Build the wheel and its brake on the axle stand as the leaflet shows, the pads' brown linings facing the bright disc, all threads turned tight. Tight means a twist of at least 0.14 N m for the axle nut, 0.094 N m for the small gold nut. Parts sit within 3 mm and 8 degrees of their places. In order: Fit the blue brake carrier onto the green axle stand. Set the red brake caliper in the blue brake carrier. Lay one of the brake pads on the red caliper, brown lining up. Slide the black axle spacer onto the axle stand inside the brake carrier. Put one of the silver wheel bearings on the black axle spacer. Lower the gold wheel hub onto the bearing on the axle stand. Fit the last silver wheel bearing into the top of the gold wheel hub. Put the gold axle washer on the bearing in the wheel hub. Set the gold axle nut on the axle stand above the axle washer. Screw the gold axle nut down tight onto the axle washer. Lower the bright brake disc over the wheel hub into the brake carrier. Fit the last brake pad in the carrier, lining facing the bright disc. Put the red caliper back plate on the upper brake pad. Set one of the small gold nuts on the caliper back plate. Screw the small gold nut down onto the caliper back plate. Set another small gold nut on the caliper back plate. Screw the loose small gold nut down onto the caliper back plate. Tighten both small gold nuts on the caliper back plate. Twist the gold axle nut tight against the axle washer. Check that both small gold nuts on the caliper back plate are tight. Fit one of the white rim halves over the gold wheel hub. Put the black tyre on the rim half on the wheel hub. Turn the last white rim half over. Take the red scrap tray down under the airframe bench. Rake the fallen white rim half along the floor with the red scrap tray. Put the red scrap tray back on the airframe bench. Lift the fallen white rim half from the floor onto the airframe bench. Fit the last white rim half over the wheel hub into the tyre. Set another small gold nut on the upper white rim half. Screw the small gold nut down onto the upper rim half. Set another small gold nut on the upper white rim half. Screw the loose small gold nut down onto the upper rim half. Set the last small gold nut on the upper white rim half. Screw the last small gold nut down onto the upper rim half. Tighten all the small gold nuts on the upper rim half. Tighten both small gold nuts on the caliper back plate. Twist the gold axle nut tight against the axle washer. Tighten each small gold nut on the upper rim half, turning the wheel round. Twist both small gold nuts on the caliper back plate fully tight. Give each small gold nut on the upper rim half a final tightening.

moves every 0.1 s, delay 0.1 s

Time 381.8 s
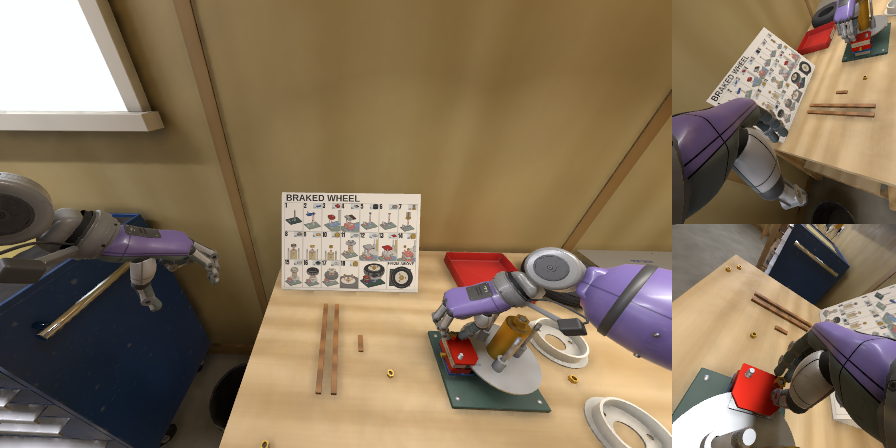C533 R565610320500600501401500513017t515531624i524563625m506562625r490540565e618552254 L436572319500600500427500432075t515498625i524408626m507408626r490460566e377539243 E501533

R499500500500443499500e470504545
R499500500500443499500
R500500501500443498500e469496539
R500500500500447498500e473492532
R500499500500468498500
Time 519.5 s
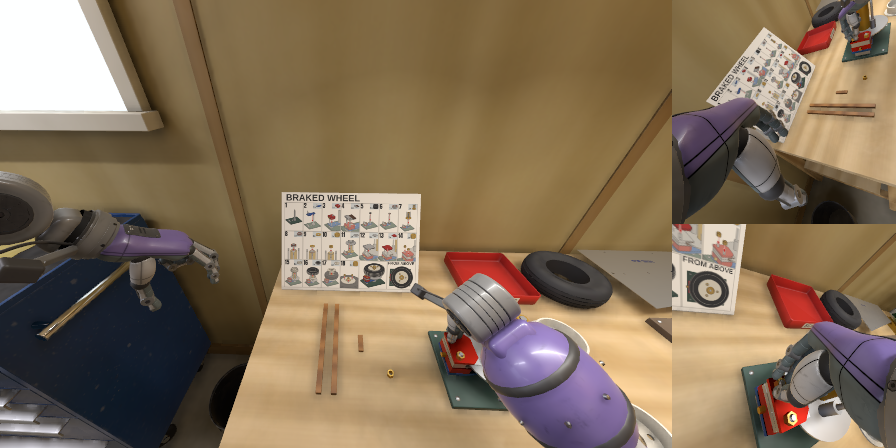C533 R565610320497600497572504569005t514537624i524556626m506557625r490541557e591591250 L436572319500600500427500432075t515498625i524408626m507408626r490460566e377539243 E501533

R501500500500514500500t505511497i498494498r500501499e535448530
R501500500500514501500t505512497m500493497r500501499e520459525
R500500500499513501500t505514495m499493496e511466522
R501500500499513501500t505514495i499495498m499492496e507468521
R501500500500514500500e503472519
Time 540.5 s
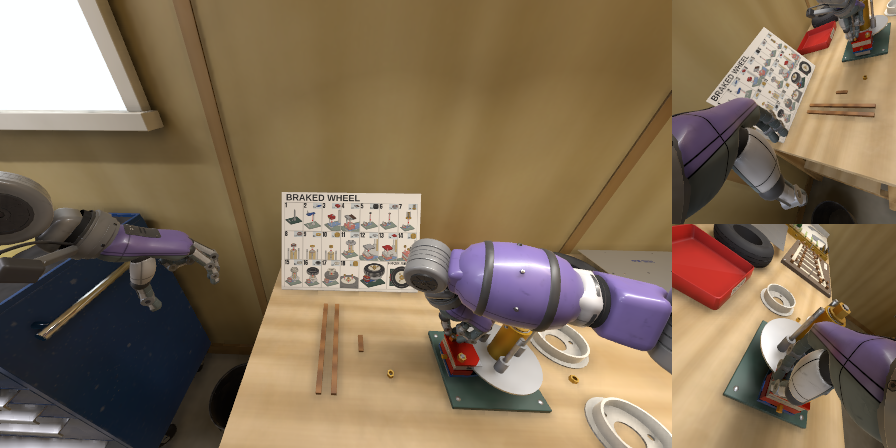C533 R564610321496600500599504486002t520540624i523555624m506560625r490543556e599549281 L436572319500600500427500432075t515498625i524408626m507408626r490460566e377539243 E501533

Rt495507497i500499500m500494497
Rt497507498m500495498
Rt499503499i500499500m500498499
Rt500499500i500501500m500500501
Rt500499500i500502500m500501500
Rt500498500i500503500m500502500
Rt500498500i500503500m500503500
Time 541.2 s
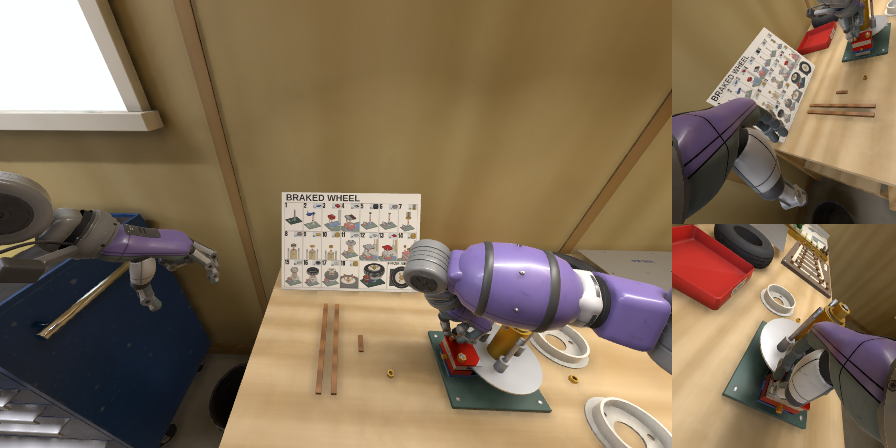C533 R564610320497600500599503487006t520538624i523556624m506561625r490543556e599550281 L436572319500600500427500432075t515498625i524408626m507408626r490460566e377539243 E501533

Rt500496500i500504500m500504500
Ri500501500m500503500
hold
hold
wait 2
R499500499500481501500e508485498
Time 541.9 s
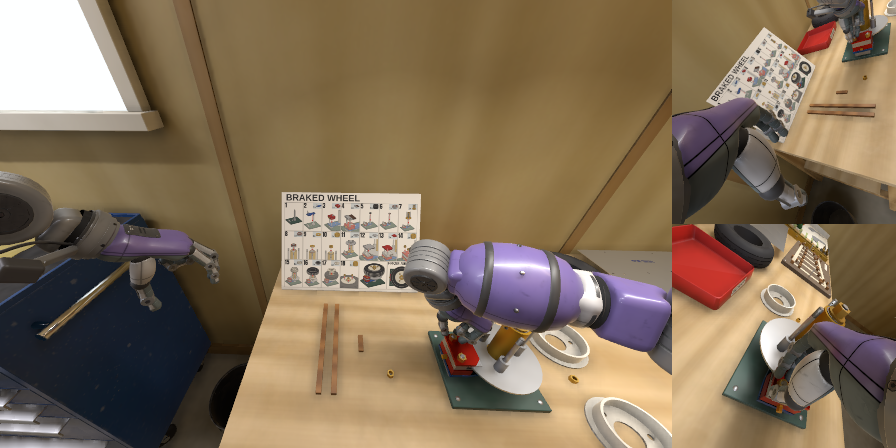C533 R564610320497600500599503487013t519534624i523559624m506565625r490543556e599550281 L436572319500600500427500432075t515498625i524408626m507408626r490460566e377539243 E501533

R499499498500461501500
R500499498500451500500e522481483
R501499499500451500500t498498500i500502500m500499500r500498503
R500500499500451500500t498497500i500502501r500498504
R500501499500454500500t497497500i500503501r500498506
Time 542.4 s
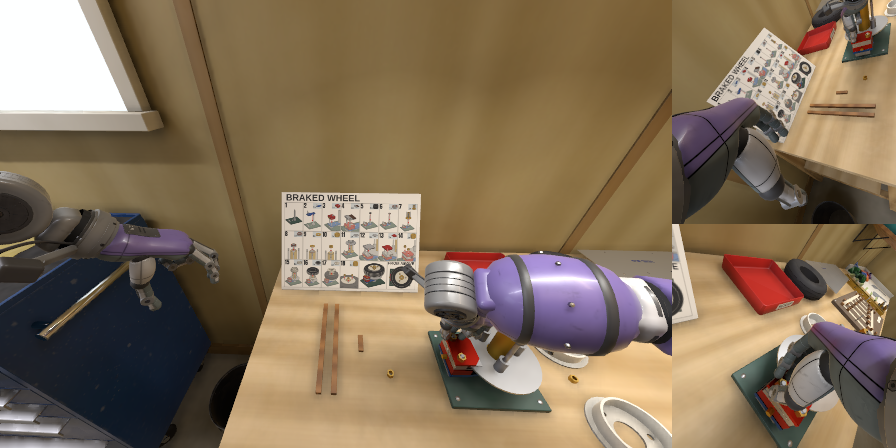C533 R564610320497600498589504546014t519533624i523559624m506565625r490543556e607542275 L436572319500600500427500432075t515498625i524408626m507408626r490460566e377539243 E501533

R500500500500471500500i501503501m501500500r500499506
R501499500500489501500t498499500r500499505
Rr500500504
Rr500500502
R500500500500502500500
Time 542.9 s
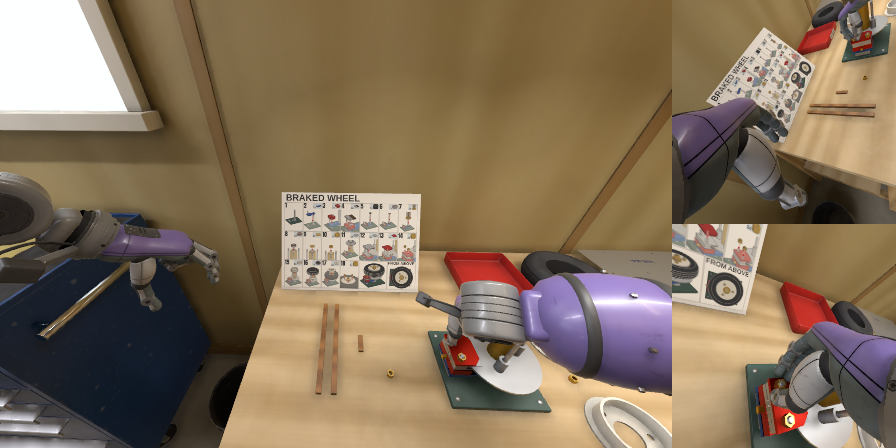C533 R564610319498600497560504580018t516530624i524563625m506564625r490540565e614540266 L436572319500600500427500432075t515498625i524408626m507408626r490460566e377539243 E501533

R500501499500509500500
R500501498500516500500
R500501498500513499500
hold
hold
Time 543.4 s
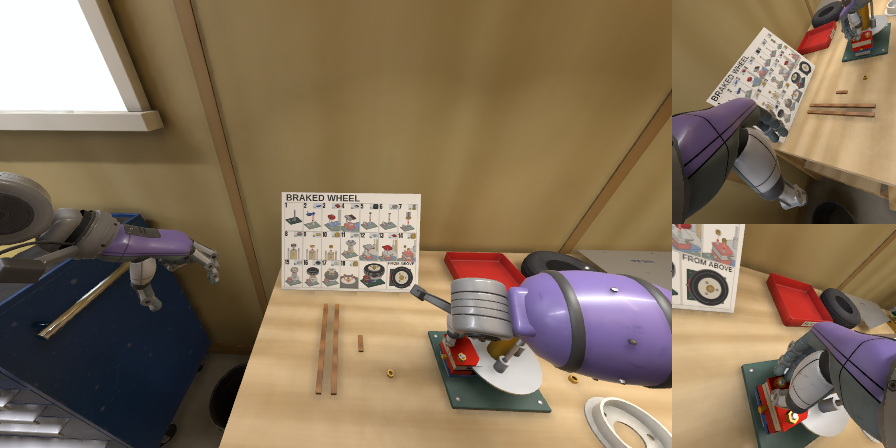C533 R564610319497600497572504569018t516530624i524563625m507564625r490540566e612542269 L436572319500600500427500432075t515498625i524408626m507408626r490460566e377539243 E501533

hold
Rt499504500i500496500m500496500
hold
Rt500504500i500495500m500496500
Rt500504500i500495500m500496500
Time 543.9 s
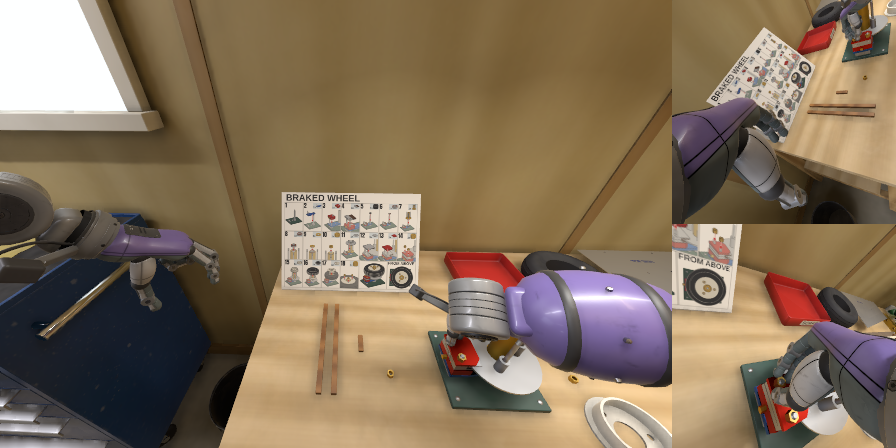C533 R564610319498600497572503569012t515534624i524560625m507561625r490540566e612542269 L436572319500600500427500432075t515498625i524408626m507408626r490460566e377539243 E501533

Ri499500500m500501500
Rt500504500i499501500m500501500
Rt500503499i499496499m500497499
Rt501507497i499492498m499494498r500500497
hold
Rt501508497r500500497
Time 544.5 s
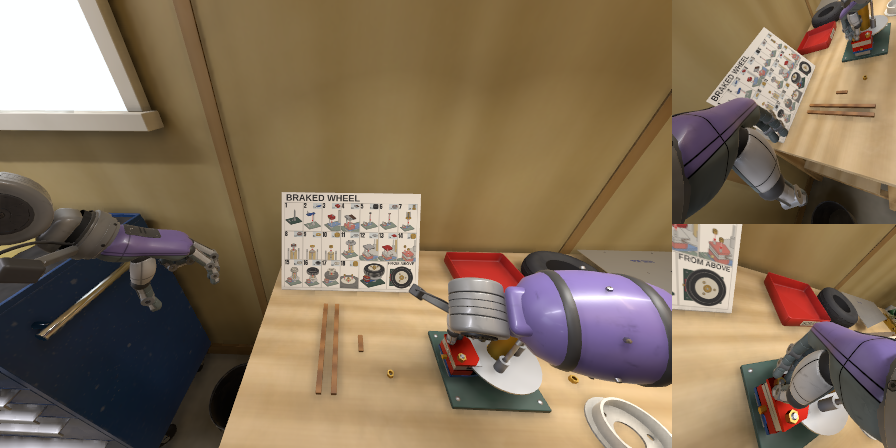C533 R564610319498600497572503569007t515536624i524559626m506559625r490541564e612542269 L436572319500600500427500432075t515498625i524408626m507408626r490460566e377539243 E501533

Rr500500497
hold
Rt500507498r500500497
R500500500500503501500t501512496i498491497m500494498r500501497
R500500500500508501500t501517494i498489496m500492497
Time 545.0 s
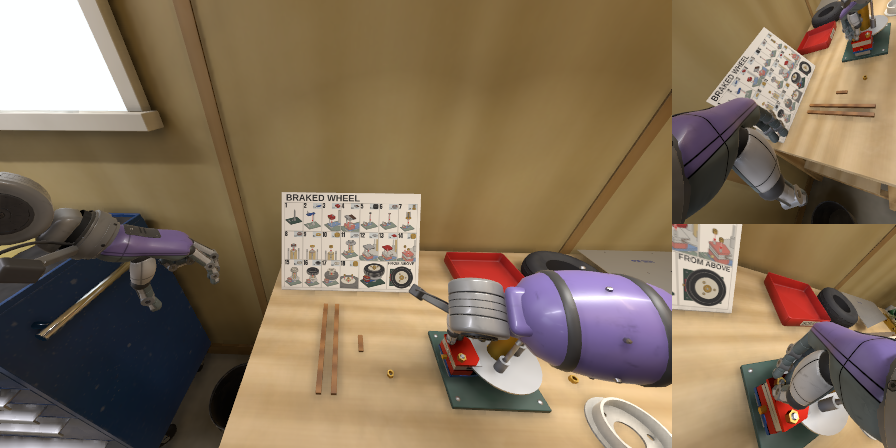C533 R564610319498600497572503569007t515537624i524558626m506558625r490541559e612542269 L436572319500600500427500432075t515498625i524408626m507408626r490460566e377539243 E501533

R500500500499517500500r500501498
R500500500499527500500i497488495m500492496r500501498
R500500500500535500500t502517493e481507520
R501500500500540499500t503518493i497489496m500491496r500501499
R501500499499533499500t505520492i496488495m500489495
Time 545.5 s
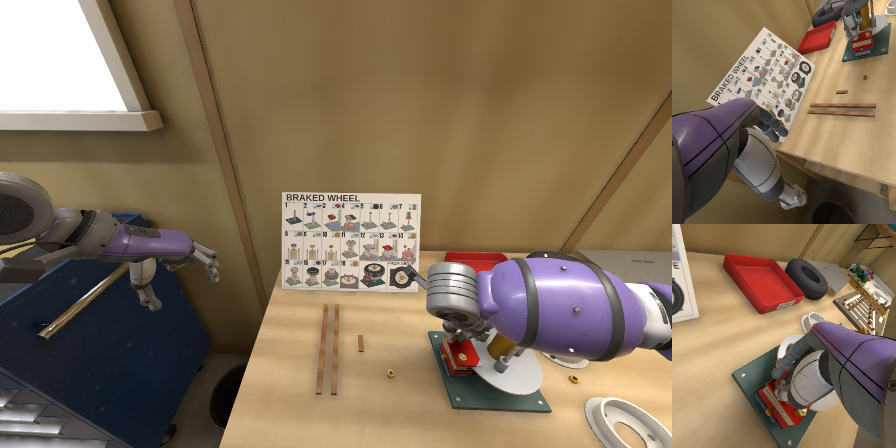C533 R564610319496600499595504532005t512538623i525557625m506559625r490542556e607544275 L436572319500600500427500432075t515498625i524408626m507408626r490460566e377539243 E501533

R501500498499517500500t508522491i496488495m500486494
Rt507523490
Rt506524489i497488495m499487493
hold
Rt502513496i498494498m500494497
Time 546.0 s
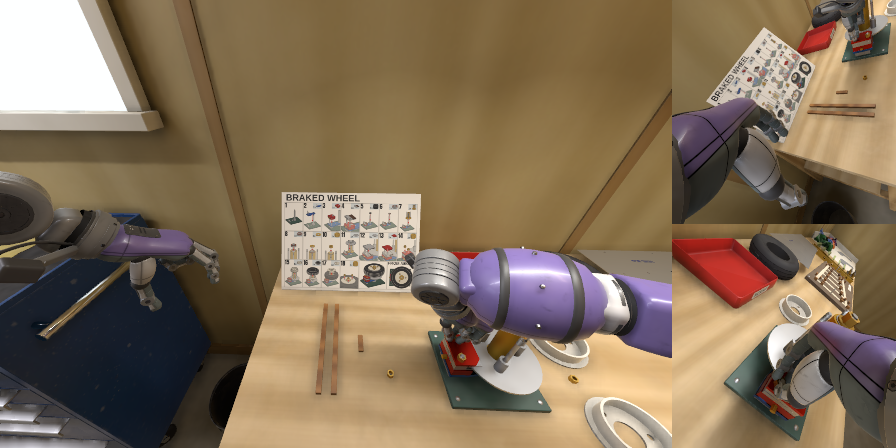C533 R564610319496600499599504510002t513539623i524556625m506557625r490543556e602547279 L436572319500600500427500432075t515498625i524408626m507408626r490460566e377539243 E501533

Rt500499500i500499500m501500500
Rt500498500i500501500m501501500
Rt500498500i500501500m500502501
Rt500499500i500502500m500503500
Rt500498500i500503500m500503500
Rt501495501i500507500m500505500r500499504
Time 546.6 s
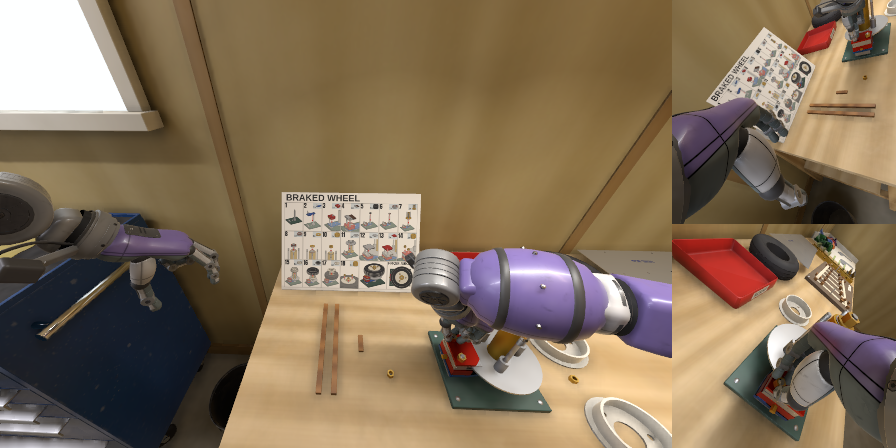C533 R564610319496600499599504510008t513536623i525558625m506560625r490543556e602547279 L436572319500600500427500432075t515498625i524408626m507408626r490460566e377539243 E501533

Ri500507500r500498506
Ri499506500r500497507
Rt501498500i498504500r500499505
Rr500500504
hold
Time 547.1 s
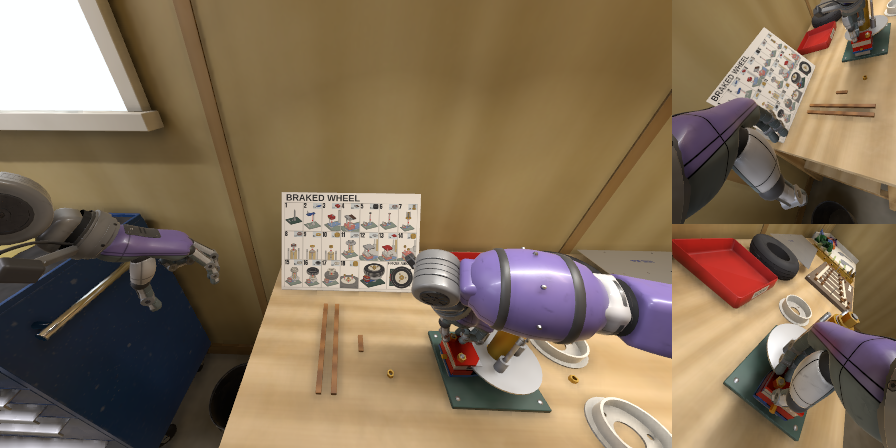C533 R564610319496600499599504510019t514531624i523566625m506564625r490540564e603547279 L436572319500600500427500432075t515498625i524408626m507408626r490460566e377539243 E501533

hold
hold
R500500501500480500500i501500501
R500500502500459500500i501499501e520488483
R500499500500449500500
R500500499500447501500i500498500
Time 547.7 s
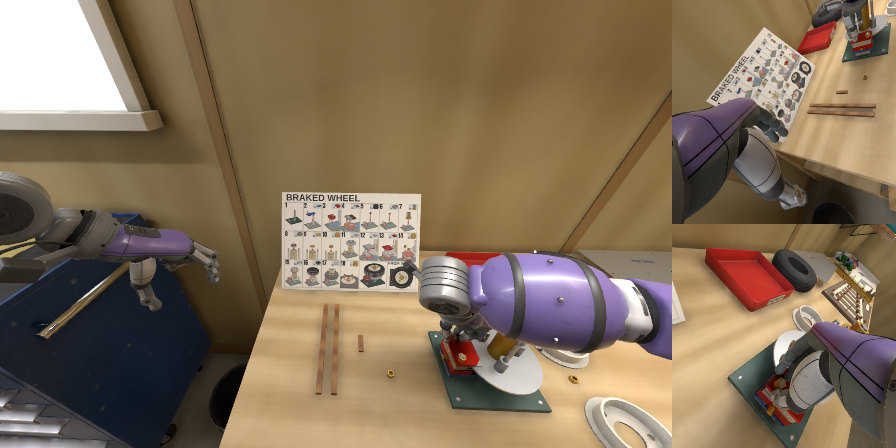C533 R564610320497600498593504536020t515530624i523566626m506564625r490541566e606545275 L436572319500600500427500432075t515498625i524408626m507408626r490460566e377539243 E501533

R500500499500447501500e529486463
R500500500501450501500
R500499500501468501500
hold
hold
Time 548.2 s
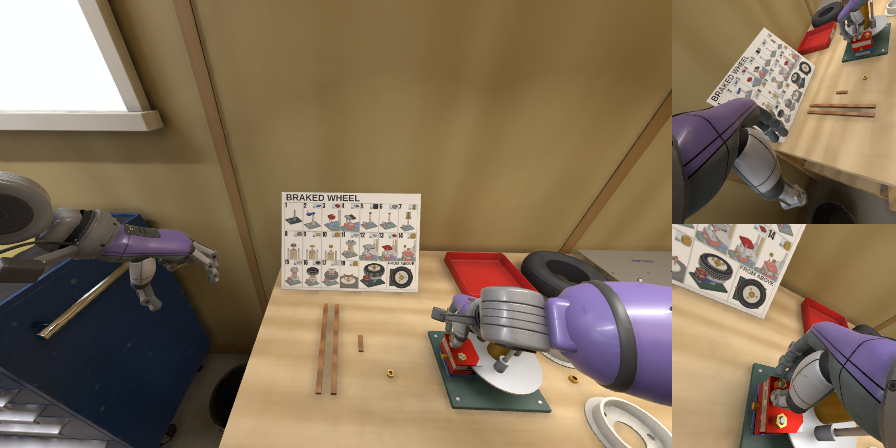C533 R564610319499600496535504594019t515530624i523564626m506564625r490541566e618539259 L436572319500600500427500432075t515498625i524408626m507408626r490460566e377539243 E501533

hold
R501501500500496500500
R501501499500492500500
R501501499500493500500
hold
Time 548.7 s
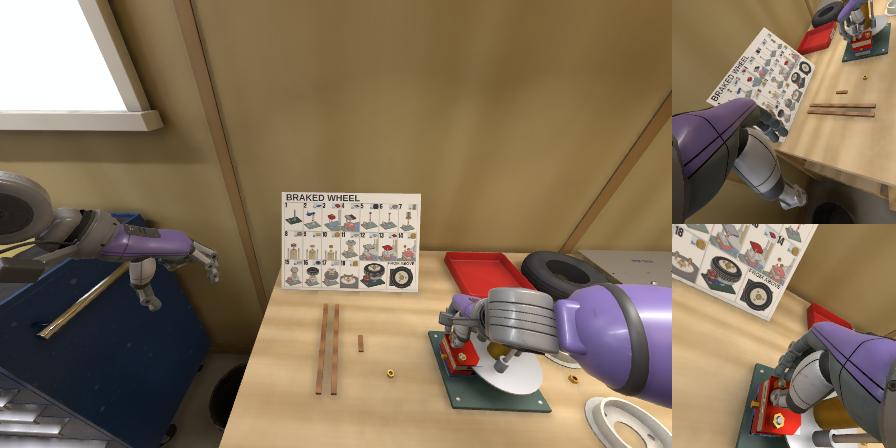C533 R565610319499600496528504596019t515530624i523564626m506564625r490541566e619539257 L436572319500600500427500432075t515498625i524408626m507408626r490460566e377539243 E501533

hold
Rt500502500i500496500m500497500
Rt500504500i500494500m500495500
Ri500494499m500495500
Rt500504500i500493499m500495500
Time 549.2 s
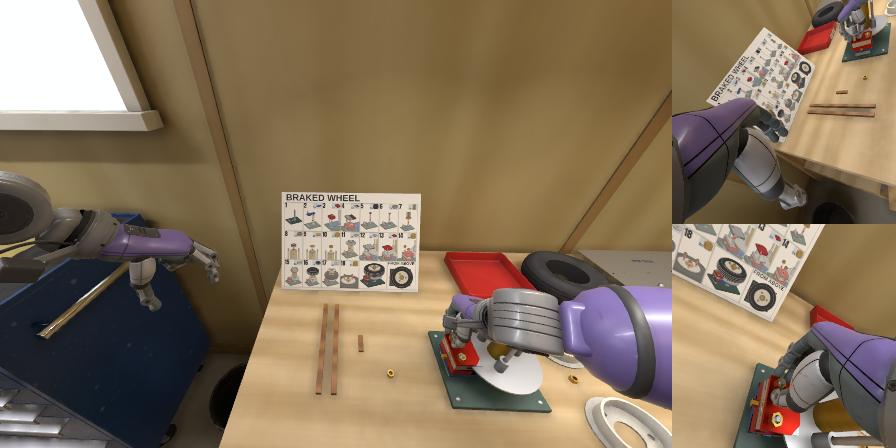C533 R565610319499600496526504597014t515532624i524561626m506561625r490541566e620538257 L436572319500600500427500432075t515498625i524408626m507408626r490460566e377539243 E501533

Rt500504500i500499500m500495500
Rt500504500m500500499
Rt500502499i499498499m500498499
Rt501507497i499494498m500496498r500500498
Rt501508497i499493498m500494498r500500497
hold
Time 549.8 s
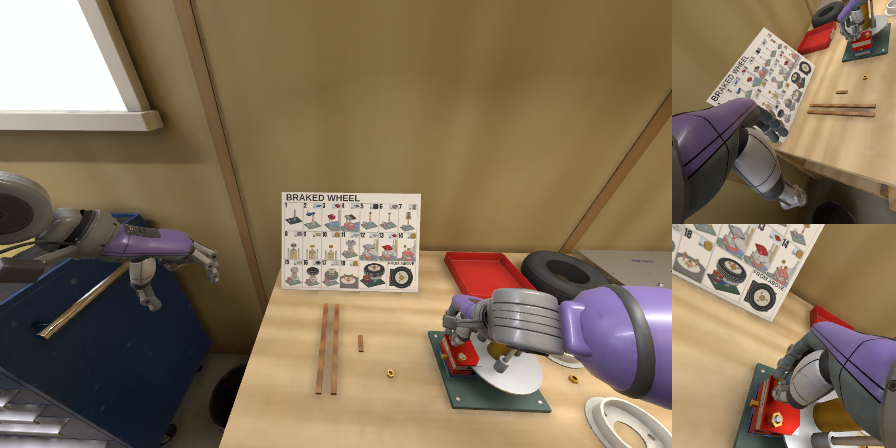C533 R565610319499600496526504597007t515536624i524558626m506558625r490541565e620538257 L436572319500600500427500432075t515498625i524408626m507408626r490460566e377539243 E501533

Rt501509498i499493498r500500497
Rt501509497r500500497
Rt501511497i498492497m500495498
R500501500500501500500t501515495i498490496m500493497r500500497
R500501500500505500500t502523490i497486494m499489495
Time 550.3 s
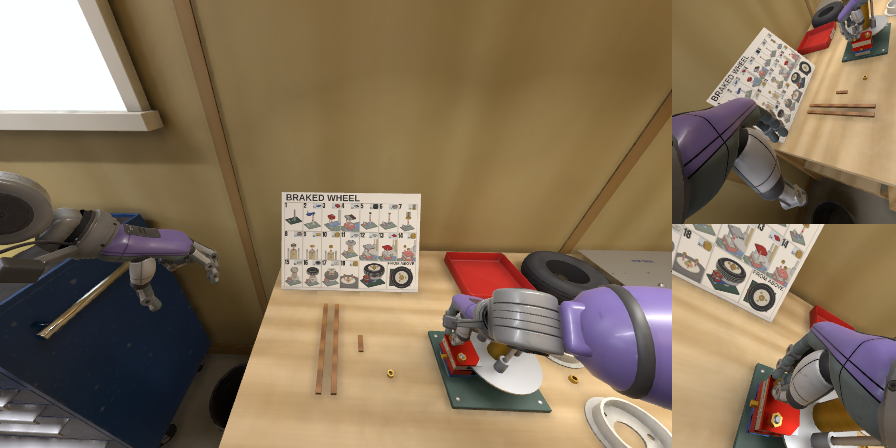C533 R565610319499600496526504597005t515536624i524557626m506556625r490541560e620538257 L436572319500600500427500432075t515498625i524408626m507408626r490460566e377539243 E501533

R500500500500512500500t503525489i497486494m499488494r500501497
R499500500500522500500t503526489m499488494
R499500501500532500500i496486494e484505527
R499500501499537500500r500501499
R500500501499538500500t504525489
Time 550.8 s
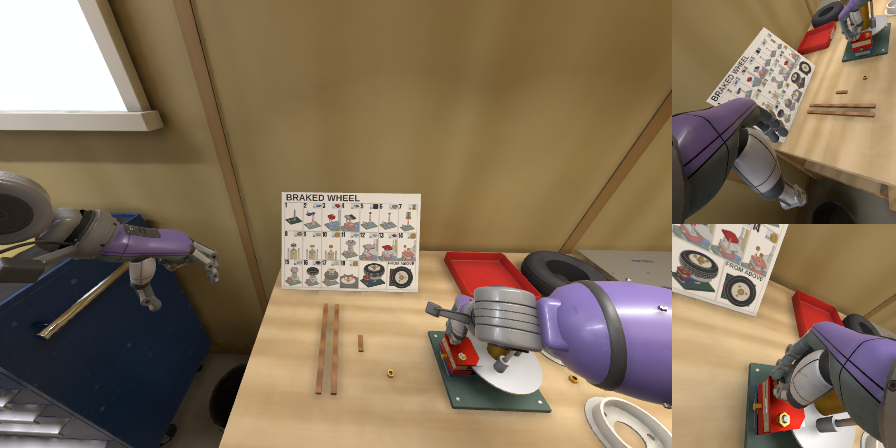C533 R565610319498600497553504585002t514538624i525555625m506556625r490542557e616540263 L436572319500600500427500432075t515498625i524408626m507408626r490460566e377539243 E501533

R500500501500525500500
hold
hold
R500500501500500500500
Rt505519492i497490496m500490495r500501500
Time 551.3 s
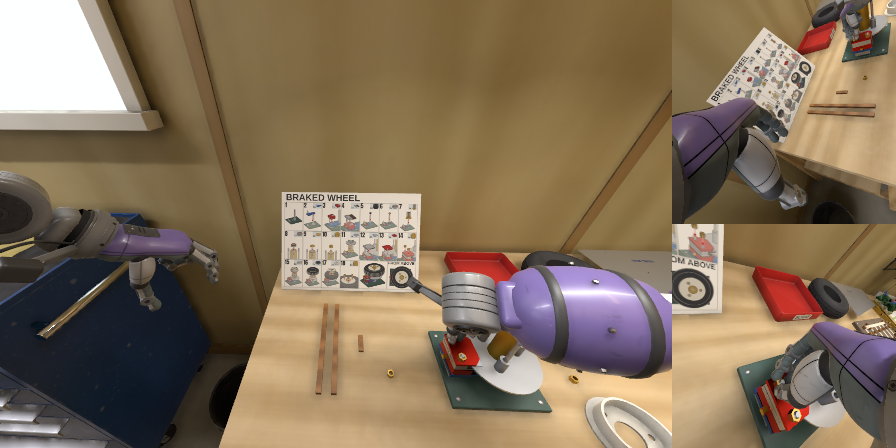C533 R564610319497600497580504560002t513538623i525554625m506556625r490542556e610543271 L436571318500600500427500432075t515498625i524408626m507408626r490460566e377538243 E501533

Rt502507498i499497499m500497499r500501500
Rt500499500i500501500m500501500r500499500
Ri500501500m500501500r500499500
Rt500499500i500502500m500502500
Rt500498500i500502500m500502500
Rt501495500i500506500m500506500r500500502
Rt502494500i500507500m500506500r500499505
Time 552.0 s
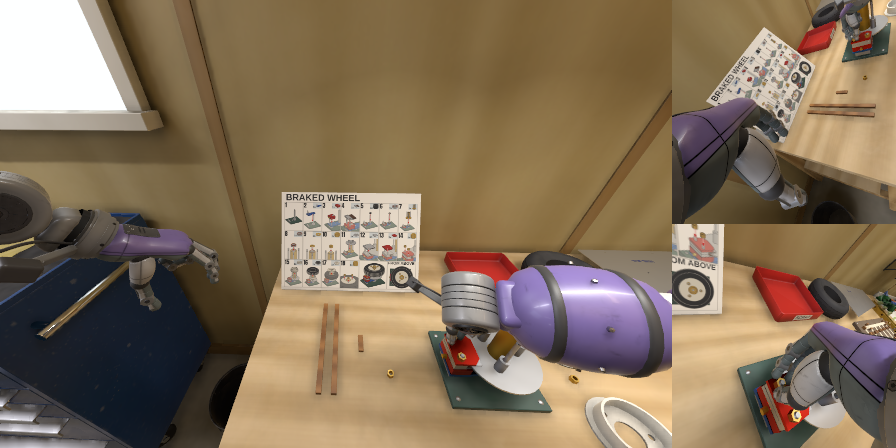C533 R564610319497600498580504560009t513535624i525558625m506559625r490542556e610543271 L436572318500600500427500432075t515498625i524408626m507408626r490460566e377538243 E501533

Rt502496500i499506500m500504500r500499505
Ri499502500r500499506
Ri499500500r500499505
hold
hold
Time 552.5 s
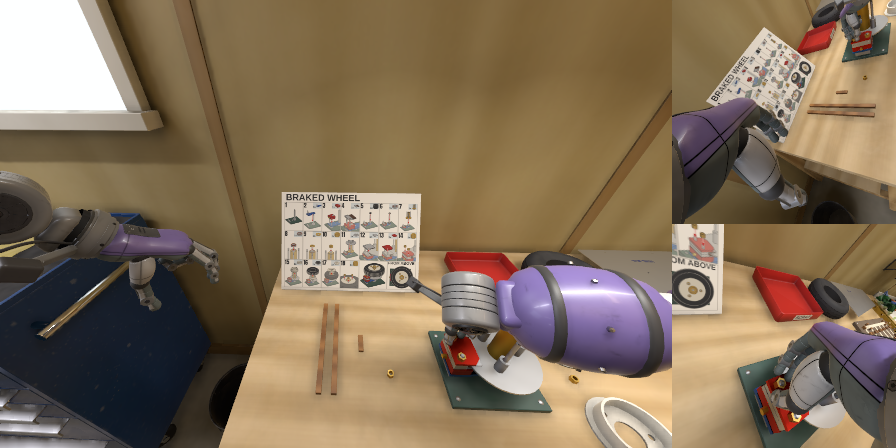C533 R564610319497600498580504560019t515530624i524564625m506564625r490540565e610543271 L436572318500600500427500432075t515498625i524408626m507408626r490460566e377538243 E501533

R500500499500487500500t500500501r500500501
R500500499500474500500e513492483
R500500499500468500500
R500500500500470501500
R500500500500480501500
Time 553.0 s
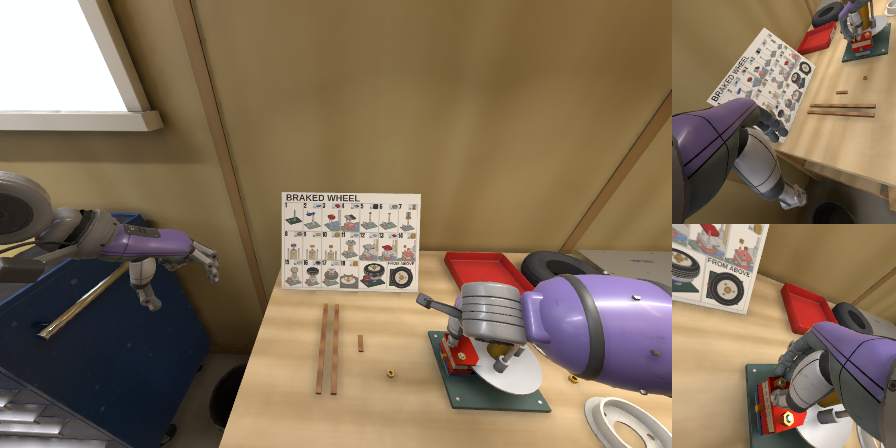C533 R564610319498600496554504584019t515530625i524564625m506564625r490540566e614540265 L436572319500600500427500432075t515498625i524408626m507408626r490460566e377539243 E501533

hold
hold
hold
Rt500506500i500496500m500495500
hold
Rt500506500i500495500m500495500
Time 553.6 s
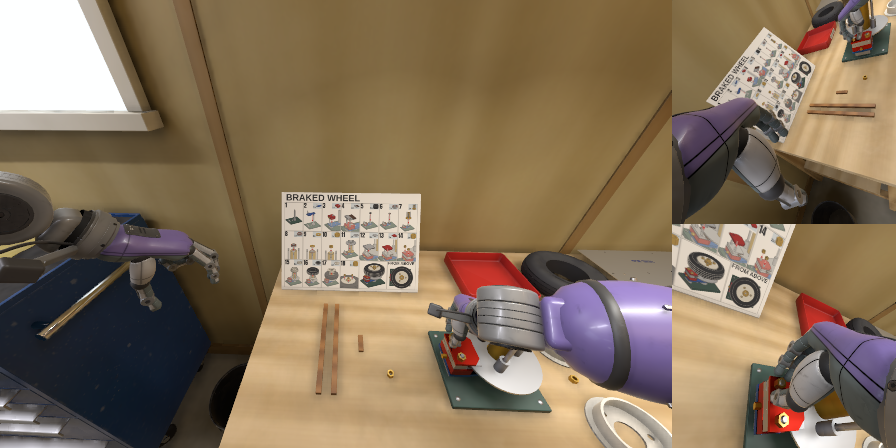C533 R564610319498600496544504590017t515531625i524563625m506563625r490540566e617540261 L436572319500600500427500432075t515498625i524408626m507408626r490460566e377539243 E501533

Rt500506500i500495500
Rt500504499i500495500m500500499
Rt500501499i499495500
Rt501506498i499499499m500497499
Rt501511497i499497498m500494498r500500498
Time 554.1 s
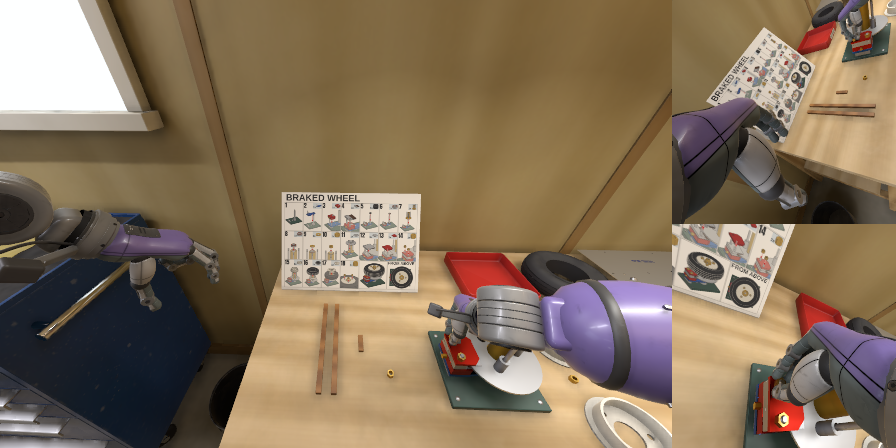C533 R564610319498600496544504590008t515536625i524557626m506561625r490540566e617540261 L436572319500600500427500432075t515498625i524408626m507408626r490460566e377539243 E501533

Rt501513496i499496498m500493498r500500497
Rr500500497
Rr500500497
Rr500500497
Ri499495498r500500497
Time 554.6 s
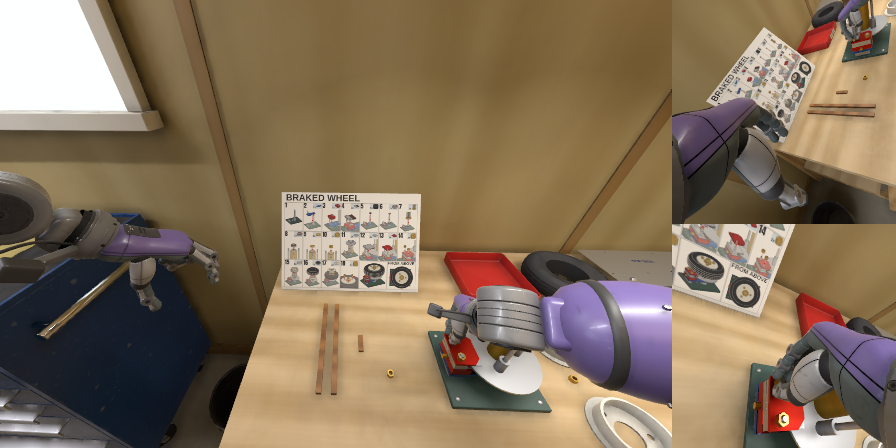C533 R564610319498600496544504590005t515538624i524557625m506559625r490540562e617540261 L436572319500600500427500432075t515498625i524408626m507408626r490460566e377539243 E501533

Rt501512496r500500497
Rr500501497
R500500500500503500500t501519493i498492497m499491496
R501500500500508500500t502524490i497490496m499488494
R501501500500517500500t502525490i497489496r500501499
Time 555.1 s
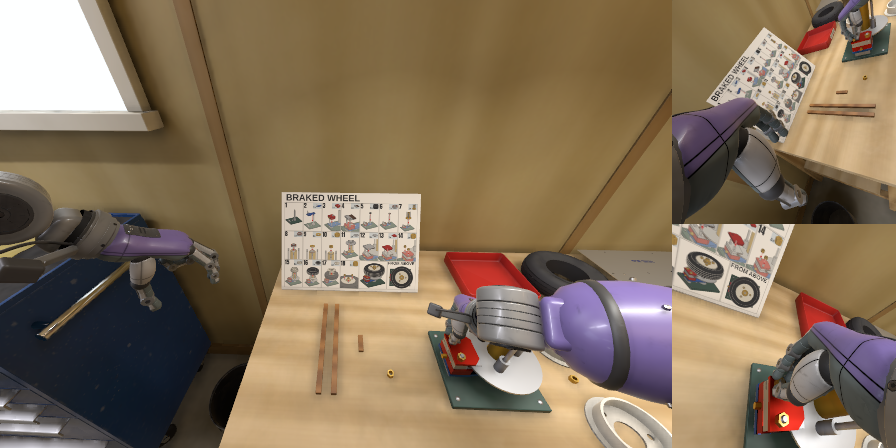C533 R564610319498600496545504589005t515538624i524556625m506559625r490541558e617540261 L436572319500600500427500432075t515498625i524408626m507408626r490460566e377539243 E501533

R502501501500527499500t502525489m500488494e486504521
R501501500499536499500t503526488i498488495m500486493r499501499
R501500500500540500500t504527488i497487495m500487494
R501500500500532500500r500501499
R502500500500516500500t507526488m499486493
